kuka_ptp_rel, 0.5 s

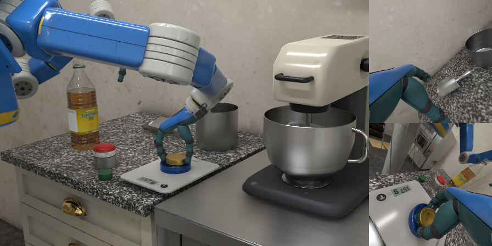R joints 34 78 -54 97 119 -67 -93, 439 -315 51, 0 0 -100, -26 97 0, 53, tips 15 11 124, 21 78 125, 4 80 125. L joints 49 9 -26 97 10 -104 41, 615 3 207, 0 0 -100, -100 0 0, 96, tips 15 12 123, 21 -106 124, 4 -106 125. Torso joints 728. Camera -417 -1071 466, 74 62 -27, 64 -77 -2

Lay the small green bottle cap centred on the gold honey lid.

R: PTP_REL {A1 1.14, A2 2.70, A3 1.64, A4 5.32, A5 0.94, A6 -2.02, A7 2.15}
R: GRIP(71.5)
R: SET_thumb({thumb_x -0.3, thumb_y -8.5, thumb_z 0.1})
R: SET_index({index_x 0.2, index_y 12.3, index_z 0.0})
R: SET_middle({middle_x 0.1, middle_y 9.3, middle_z 0.0})
L: PTP_REL {A1 -0.04, A2 0.04, A3 0.02, A4 0.09, A5 0.02, A6 -0.02, A7 -0.01}
